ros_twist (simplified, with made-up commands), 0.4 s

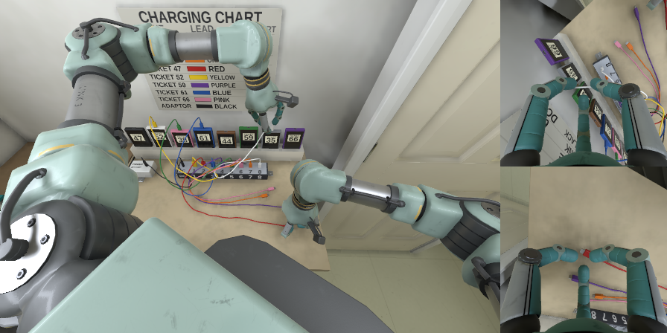R 369 66 23, 0 0 -100, -38 92 0, 20, tips 0 -18 133, 16 9 132, -16 9 133. L 518 257 230, 26 -11 -96, -86 -49 -18, 25, tips 0 20 146, 18 -11 147, -18 -10 147. Base. Head 33 50. Camera 91 45 600, 54 35 -77, 55 -84 0

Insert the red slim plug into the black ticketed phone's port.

right_twist: {linear: {x: 0.000, y: 0.001, z: -0.049}, angular: {x: 0.00, y: 0.00, z: 0.00}}
right_gripper: {position: 0.020}
right_thumb: {thumb_x: 0.000, thumb_y: 0.000, thumb_z: 0.000}
right_index: {index_x: 0.000, index_y: 0.000, index_z: 0.000}
right_middle: {middle_x: 0.000, middle_y: 0.000, middle_z: 0.000}
left_twist: {linear: {x: -0.130, y: -0.025, z: -0.040}, angular: {x: -0.10, y: -0.40, z: -0.94}}
left_gripper: {position: 0.025}
left_thumb: {thumb_x: 0.000, thumb_y: 0.000, thumb_z: 0.000}
left_index: {index_x: 0.000, index_y: 0.000, index_z: 0.000}
left_middle: {middle_x: 0.000, middle_y: 0.000, middle_z: 0.000}
cmd_vel: {linear: {x: 0.000, y: 0.000}, angular: {z: 0.000}}
head: {pan: 0.00, tilt: 0.00}
